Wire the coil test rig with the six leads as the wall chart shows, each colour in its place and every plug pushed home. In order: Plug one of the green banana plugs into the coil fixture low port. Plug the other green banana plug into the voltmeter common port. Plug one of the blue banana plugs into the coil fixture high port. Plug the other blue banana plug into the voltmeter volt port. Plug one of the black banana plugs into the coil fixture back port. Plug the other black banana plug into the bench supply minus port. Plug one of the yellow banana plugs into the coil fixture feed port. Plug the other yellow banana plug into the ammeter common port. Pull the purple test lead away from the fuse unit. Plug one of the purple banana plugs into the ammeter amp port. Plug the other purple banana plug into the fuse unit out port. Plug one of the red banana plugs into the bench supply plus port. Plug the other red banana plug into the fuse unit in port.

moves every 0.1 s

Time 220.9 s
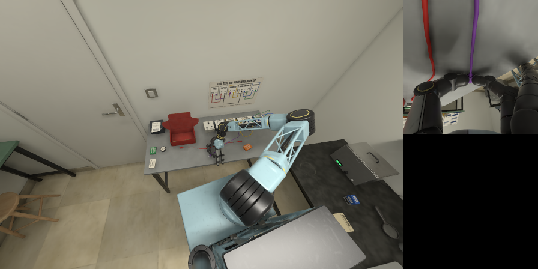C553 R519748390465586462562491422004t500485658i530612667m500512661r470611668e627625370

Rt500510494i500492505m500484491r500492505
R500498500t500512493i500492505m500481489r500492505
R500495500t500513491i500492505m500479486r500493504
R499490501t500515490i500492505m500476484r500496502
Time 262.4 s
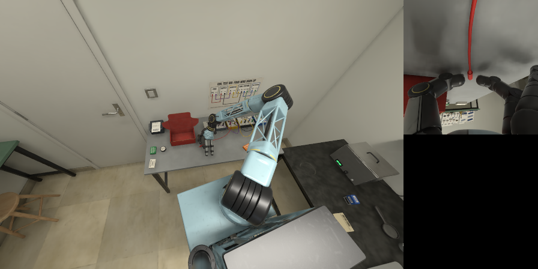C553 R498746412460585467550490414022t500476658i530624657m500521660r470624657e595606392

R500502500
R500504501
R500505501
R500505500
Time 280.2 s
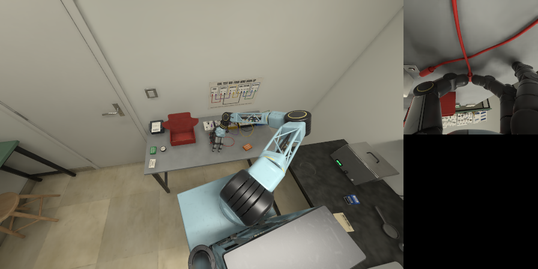C553 R523746421456586473534488407004t500484659i530597674m500512662r470594677e625629371

R499505498502500502500m500502500
Rt500496500m500504500
Rt500494499i500508496m500508499r500512494
Rt500492500i500513493m500510499r500519489
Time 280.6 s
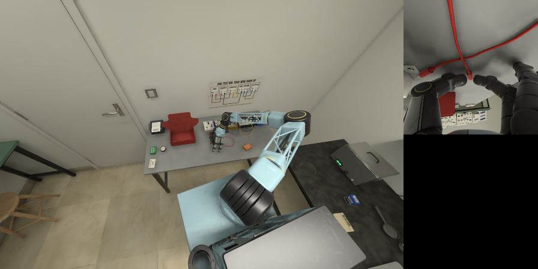C553 R522746421456586473535488407014t500479658i530602673m500517661r470600674e625629371

Rt500495500i500524485m500507499r500523486
Rt500498500i500518487r500518488
R500500500i500517486r500512491
Ri500506495r500507494
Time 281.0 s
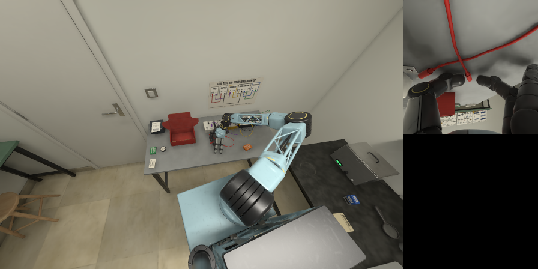C553 R522747420455586474535490407023t500476658i530623659m500522661r470621660e626630370

hold
Ri500500499r500503498
Ri500499500
hold
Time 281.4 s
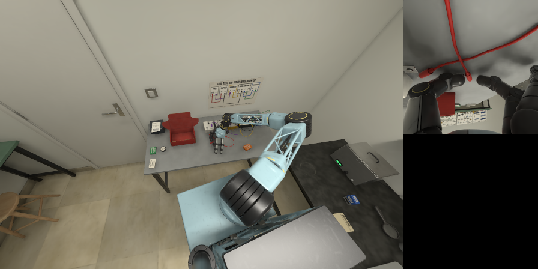C553 R522747420455586475535491407023t500476658i530624657m500522661r470625657e626630370

hold
hold
Ri500500501
hold
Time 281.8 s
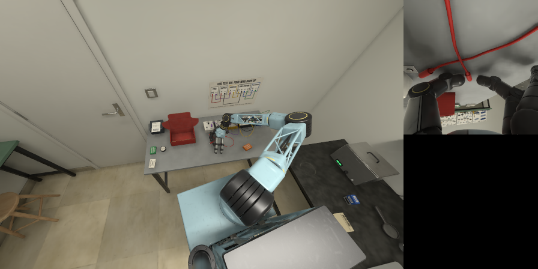C553 R522747420455586475535491407023t500476658i530625656m500522661r470625657e626630370

Ri500500501
hold
hold
Ri500501499
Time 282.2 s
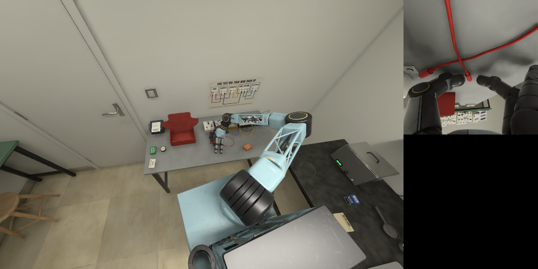C553 R522747420455586475535491407023t500476658i530623658m500522661r470625657e626630370

hold
R499497501500498500500
R498493502500495500500i500502498
R498492503500492500500
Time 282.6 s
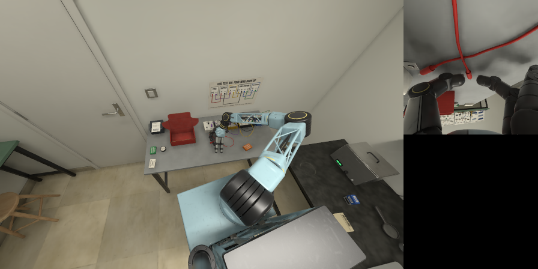C553 R522745421456586473539491408023t500476658i530623659m500522661r470625657e625630371

R498495503500491500500
R498500502500493500500
R499506501i500503497
R500507499
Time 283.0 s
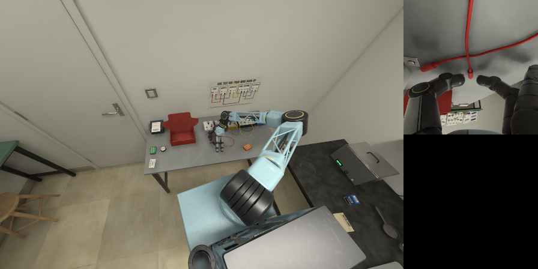C553 R522746421458586469546491412023t500476658i530623659m500522661r470625657e623630373

hold
hold
hold
R500501501
R500503501
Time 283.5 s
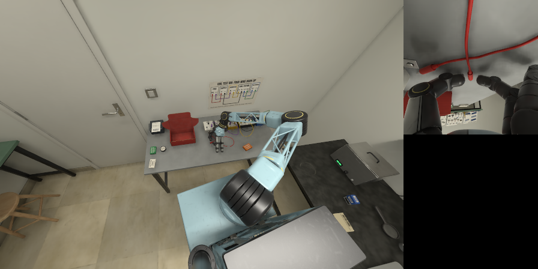C553 R522746421458586470546491411023t500476658i530622659m500522661r470625657e623631373

R500504501
R500505500
R500505500
R500505500
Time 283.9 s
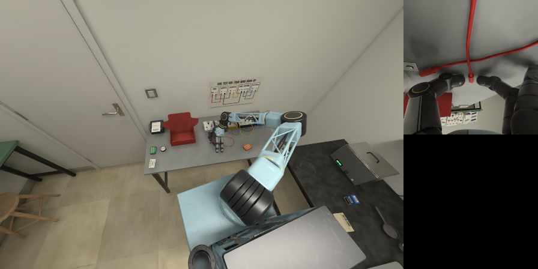C553 R522748422458586470546491411022t500477657i530622659m500522661r470625657e622632373

R500499500
R501499499
hold
hold
hold
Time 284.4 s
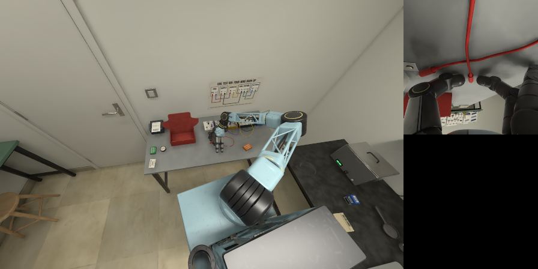C553 R522748422458586470546491411022t500476658i530622659m500522661r470625657e622632373

hold
Rt500503500i500502498m500496500
Rt500505500m500494500
R501500500
Rt500504500m500494499
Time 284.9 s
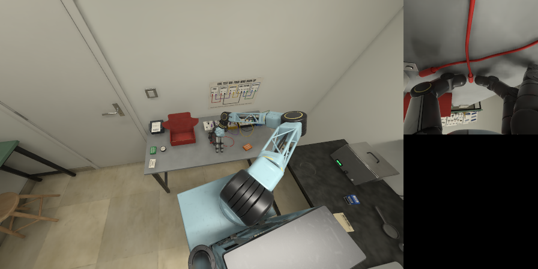C553 R522748422458586470546491411014t500480658i530622660m500517661r470625657e622632373

Rt500503500m500494500
Rt500503500m500495500
Rt500504500m500495500
Rt500504500m500494500
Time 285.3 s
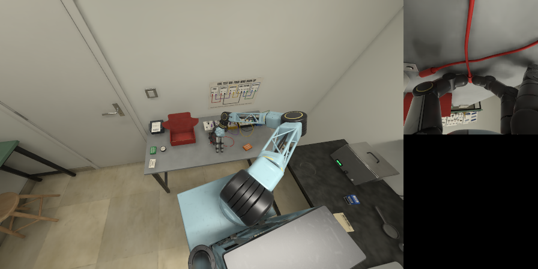C553 R522748422458586470546491411005t500483658i530621660m500512661r470625657e622632373

Rt500500499m500499499
Rt500505496i500501499m500489493r500497502
Rt500511492i500498502m500480486r500494505
Rt500516489i500494505m500475481r500493506
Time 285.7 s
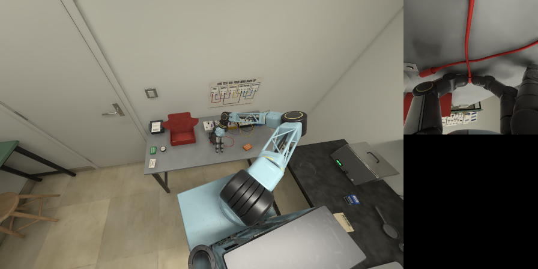C553 R522748422458586470546491411004t500483658i530621661m500511660r470623659e622632373

Rt500515490i500492506m500477483r500492506
Rt500513493i500490507m500480488r500492506
Rt500512494i500491507m500481489r500492506
R499500500t500514492m500478486r500492505
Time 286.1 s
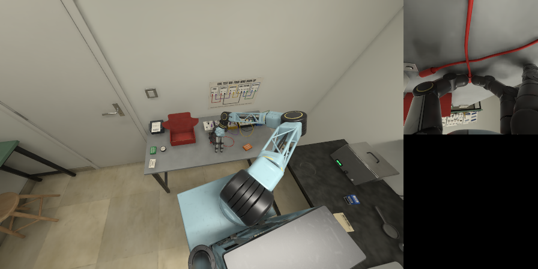C553 R522747422459586469546490412004t500484658i530615665m500511661r470613666e622632373

R499499500t500515490i500492505m500475483r500492505
R499496500t500517489i500493505m500473480r500492505
R500490500i500493504r500492505
R500484500i500492505r500492504
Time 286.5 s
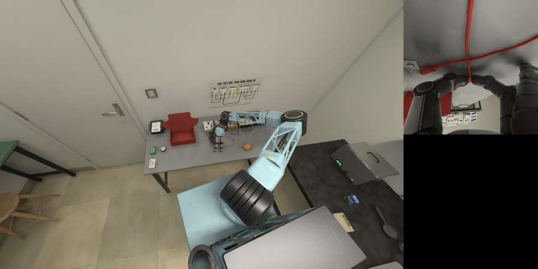C553 R522746421459586469546490412004t500484659i530609669m500511661r470603673e622630373

R500475501501500500500t500516489m500475482r500495502
R500469501502501499500t500512492i500492504m500480486r500495502
R500465503505503495500t500509494i500493504m500485490r500494503
R501464505508504492500t500508495m500486492
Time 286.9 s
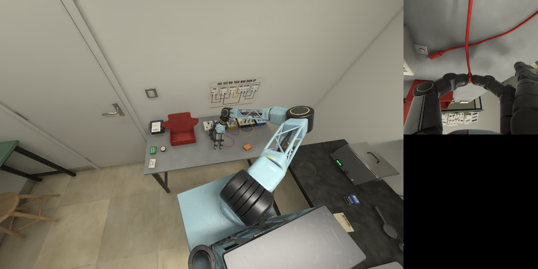C553 R522734422460588473544492410004t500484659i530600674m500511661r470596676e624620372

R501463507510505489500t500509494i500496502m500485490r500497501
R502464508512505488500i500499500
R502464508513505487500t500510494m500484490r500501499
R501465508513506487500i500499500e476434501
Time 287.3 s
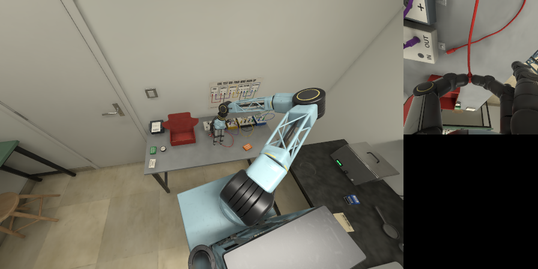C553 R523720425474596490537501407004t500484659i530597676m500511661r470593677e619594373

R501465508513506486500i500498501m500483489e470436501
R501465509513506486500t500512492i500497501m500480486
R501468509513505485500t500514491m500478484r500501500
R500474509513505485500t500515490m500475482
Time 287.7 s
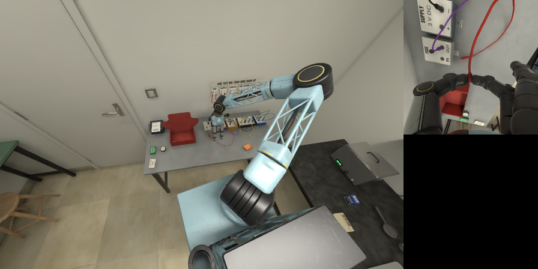C553 R524707429493599510530512405004t500484659i530594677m500511661r470594677e606569373

R500482509512504484500t500517489m500473480
R501489509512503484500e456473510
R501492509512502483500e458482513
R501493509512502483500e458488514
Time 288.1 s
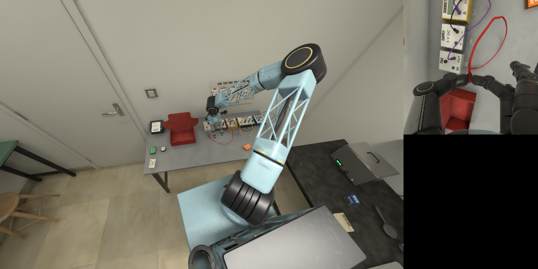C553 R525701433514595526529522407004t500484659i530594677m500511661r470595677e589557376

R500493508512502483500e458493516
R500494509512502483500e458498517
R500498509512501482500e457505520
R501504509511501482500e456513523
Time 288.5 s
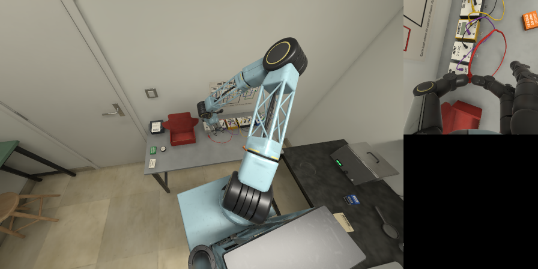C553 R525699437535584541533530410004t500484659i530594677m500511661r470594677e573555382

R500512509510500481500e455523527
R501519509509499481500e454532529
R501525509509498480500e453540530
R502526509509498480500
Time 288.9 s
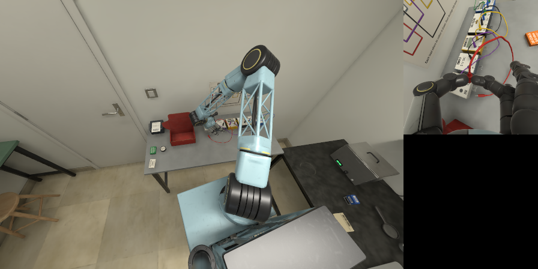C553 R526703440551570550540533414004t500484659i530594677m500511661r470594677e556566392

R501526509508498480500
R502526509507498480500
R504525511504498482500
R508523514500499485500
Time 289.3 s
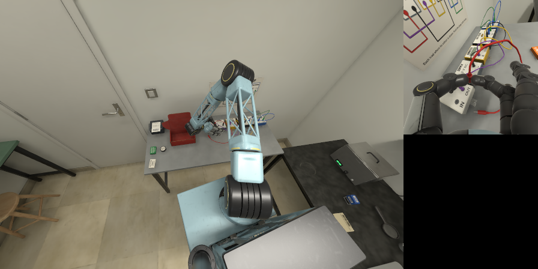C553 R527714445566547559552529419004t500484659i530594677m500511661r470594677e539582400

R513519519494499490500t500516489m500474481
R516516522489500494500t500515490m500476483r500499500
R518513524486500496500
R517512525485500497500t500516489m500474481
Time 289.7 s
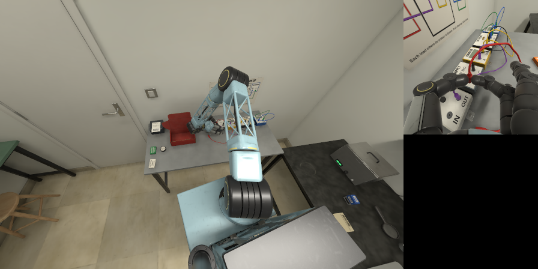C553 R533721454571546554554513417004t500484659i530594677m500511661r470593677e537589402

R514510521487500498500t500517488m500473480r500501500
R511507515491500500500
R506504508495499500500t500516489m500474481
Rt500513491i500498501m500479485r500497501
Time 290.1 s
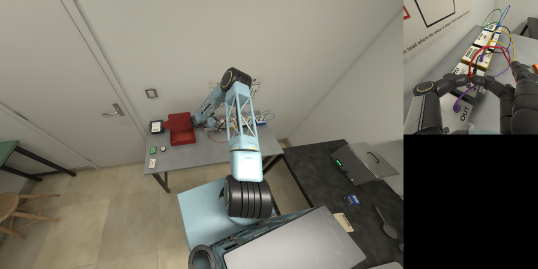C553 R537724461572551547554501416004t500484659i530594677m500511661r470595677e541590402

Rt500510494i500495502m500484490r500496501
R500500499t500508495i500497501m500486492r500497501
Ri500500499r500501500
Ri500502499r500502499
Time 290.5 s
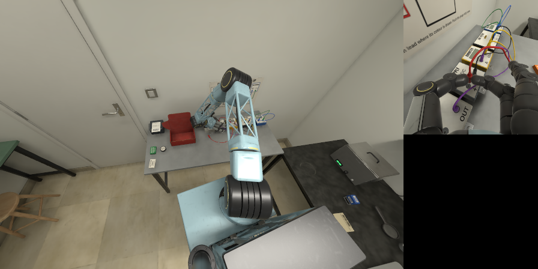C553 R537724461571552547555500417004t500484659i530591678m500511661r470592678e541590402

hold
hold
R499502500i500502500m500486491r500502499
R499506500501501500500
R499511501
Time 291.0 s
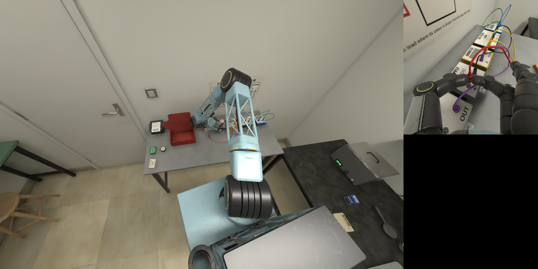C553 R537725461572552547555500416004t500484659i530595677m500511661r470594676e540591402

R499515501501500499500e498517504
R499515501501500499500
R500514500
R502509502t500509495
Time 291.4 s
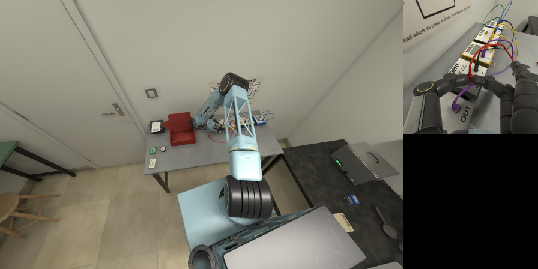C553 R537731461572550547554501416004t500484659i530595677m500511661r470594676e539597404

R502507501
R501505500
R500505500500500501500
R500504500498500504500t500510494m500484491
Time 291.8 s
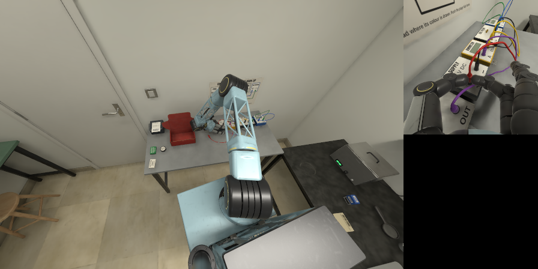C553 R537733462572550547554501416004t500483659i530595677m500511661r470594676e539599404

R500503500496500507500t500512493m500482489
R501502500495500508500t500514492m500479487
R500502500495500507500t500515490m500477484
R500501500496500505500t500517489m500474482
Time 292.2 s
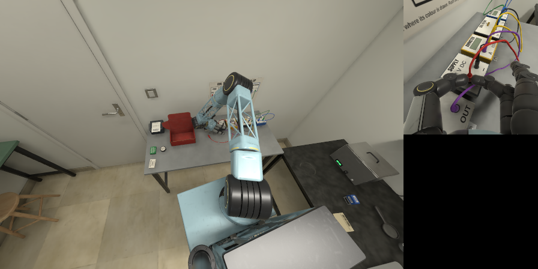C553 R538734462567559544554501416004t500484659i530595677m500511661r470594676e545596403

Rt500518488m500472480
hold
hold
R500501500t500519488
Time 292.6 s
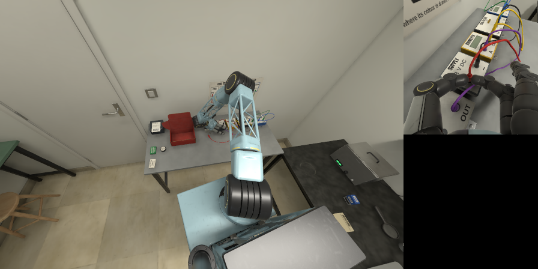C553 R537734462566561543554501416003t500484659i530595677m500511661r470594676e546595403

R500502500
hold
R500503499
R500504499
R500505500
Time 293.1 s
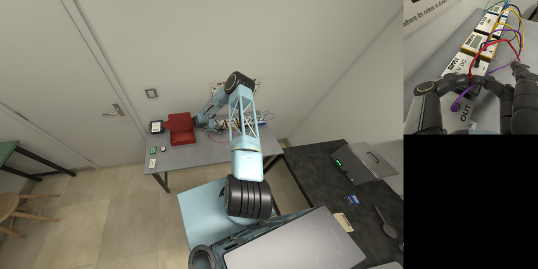C553 R537735462566561543554501416003t500484659i530595677m500511661r470594676e546596403

R500507500
R500509500
R500510499
R500510500
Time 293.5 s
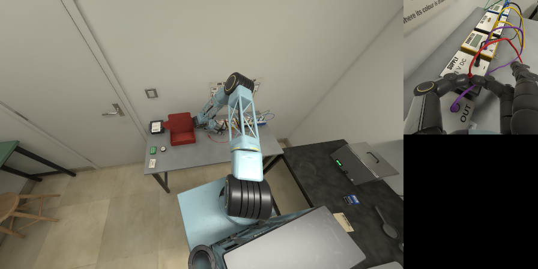C553 R537736462566561543554501416003t500484659i530595677m500511661r470594676e546597404

R500509499
R500510499
R500510500
hold
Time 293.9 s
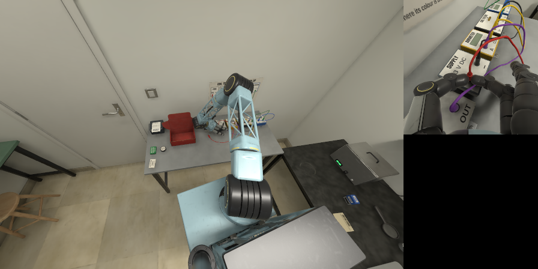C553 R537737462566561543554501416003t500484659i530595677m500511661r470594676e546598404

hold
hold
R500505500t500516489i500503498m500474482r500503499
R500504500t500507494i500514492m500488491r500514493
R500503500t500496498i500520489m500505497r500519489
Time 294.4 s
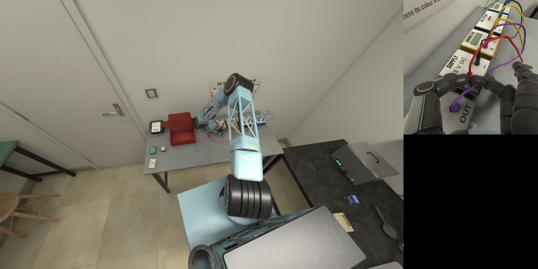C553 R537737462566561543554501416004t500484659i530602673m500511661r470602673e546598404

R500502500t500492500i500525483m500511499r500521487
Rt500491501i500516489m500513500r500518487
R500498500t500494500i500506495m500512501r500512491
R498496499i500505496m500508501r500507494
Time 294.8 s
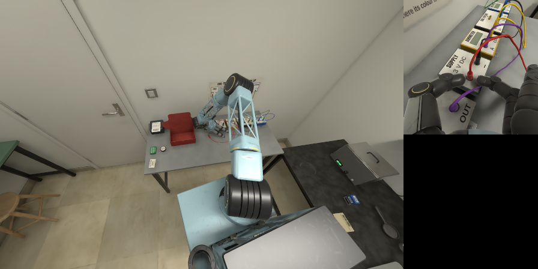C553 R537737462566562543554501416024t500476658i530621660m500523660r470623659e546598404

R496493498i500504496m500502500
R493488497m500498500
R492482496i500503497
R491472497i500505496m500497500
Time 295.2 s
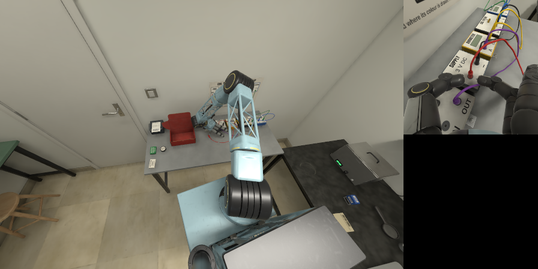C553 R535732460566562543554501416024t500475657i530621660m500523660r470625657e545594403

R492465498500501501500e504473493
R492464498500504505500i500503497
R493469498500507509500
R493477499499510512500
